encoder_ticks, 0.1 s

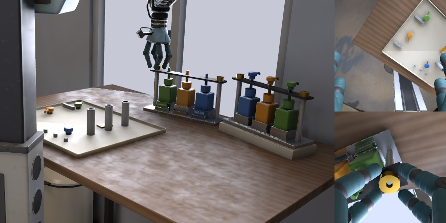R joints 77 31 -95 47 -91 73 154, 604 -298 166, 0 0 -100, 73 68 0, 18, tips 19 -18 131, 19 17 131, -19 18 131, -19 -19 132. L joints 114 38 -95 95 -71 98 -33, 472 145 452, 0 0 -100, 0 -100 0, 112, tips 19 66 131, 19 -66 131, -19 -66 131, -19 66 131. Torso joints 842. Base. Camera -1075 -463 478, 96 7 -28, 9 -99 6
2922,2401,969,2584,1017,2884,3795,18,19,-18,131,19,17,131,-19,18,131,-19,-19,132,3341,2484,964,3132,1244,3159,1678,112,19,66,131,19,-66,131,-19,-66,131,-19,66,131,842,0,0,2048

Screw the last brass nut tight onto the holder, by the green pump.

2924,2406,972,2590,1016,2888,3376,19,18,-18,131,19,17,131,-19,18,131,-19,-18,132,3341,2484,964,3133,1244,3159,1679,112,19,66,131,19,-66,131,-19,-66,131,-19,66,131,842,0,0,2048
